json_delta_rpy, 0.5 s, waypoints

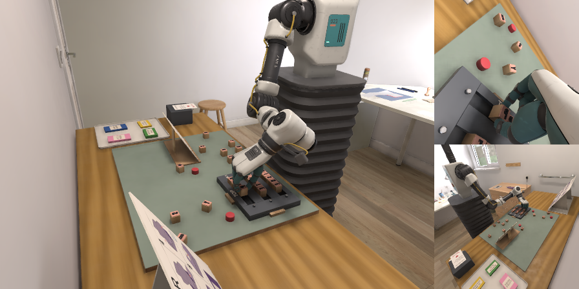R 378 -455 59, -25 -4 -97, 16 -99 0, 9, tips 16 29 124, 15 62 125, 7 45 63, -10 42 56, -22 42 51. Base. Camera 1021 -719 534, -86 25 -44, 27 96 2

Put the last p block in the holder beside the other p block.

{"arm": {"position": {"x": -3.4, "y": -0.4, "z": -7.6}, "rotation": {"roll": -0.4, "pitch": 0.4, "yaw": 0.1}, "grip": 0.00, "thumb": {"thumb_x": 1.5, "thumb_y": 13.6, "thumb_z": -3.9}, "index": {"index_x": 2.0, "index_y": -13.2, "index_z": -4.1}, "middle": {"middle_x": -0.1, "middle_y": -0.5, "middle_z": 0.7}, "ring": {"ring_x": 0.3, "ring_y": -0.2, "ring_z": 0.1}, "little": {"little_x": 0.5, "little_y": -0.4, "little_z": 0.0}}, "base": {"forward": -0.2, "left": 0.2, "turn_left": 0.0}}
